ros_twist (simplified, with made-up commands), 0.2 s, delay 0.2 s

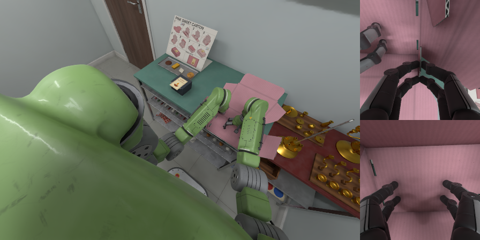R 542 -21 817, 1 0 -100, -2 100 0, 92, tips 18 -53 147, 18 55 146, -18 53 146, -18 -53 147. L 583 129 882, 50 1 -87, -2 100 0, 0, tips 18 7 147, 18 -8 147, -18 -6 146, -18 6 146. Base. Camera 80 42 1507, 38 31 -87, 64 -77 0

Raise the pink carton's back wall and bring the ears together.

right_twist: {linear: {x: -0.003, y: 0.000, z: 0.002}, angular: {x: 0.00, y: 0.00, z: 0.00}}
right_gripper: {position: 0.098}
right_thumb: {thumb_x: 0.000, thumb_y: 0.000, thumb_z: 0.000}
right_index: {index_x: 0.000, index_y: -0.005, index_z: 0.001}
right_middle: {middle_x: 0.000, middle_y: 0.000, middle_z: 0.000}
right_ring: {ring_x: 0.000, ring_y: 0.000, ring_z: -0.005}
left_twist: {linear: {x: -0.027, y: -0.004, z: -0.019}, angular: {x: 0.00, y: -0.04, z: 0.00}}
left_gripper: {position: 0.000}
left_thumb: {thumb_x: 0.000, thumb_y: 0.000, thumb_z: 0.000}
left_index: {index_x: 0.000, index_y: -0.006, index_z: 0.001}
left_middle: {middle_x: 0.000, middle_y: -0.006, middle_z: -0.001}
left_ring: {ring_x: 0.000, ring_y: 0.000, ring_z: 0.000}
cmd_vel: {linear: {x: 0.000, y: 0.000}, angular: {z: 0.00}}
